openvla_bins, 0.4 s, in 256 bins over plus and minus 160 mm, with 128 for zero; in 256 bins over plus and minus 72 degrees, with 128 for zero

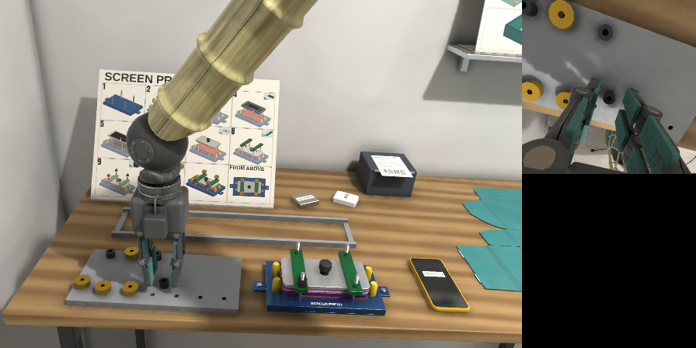R -164 159 728, -7 89 45, 100 5 4, 29. Base. Camera 533, 7 -89 -46

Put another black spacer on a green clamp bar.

127 138 133 128 128 128 67 128 128 128
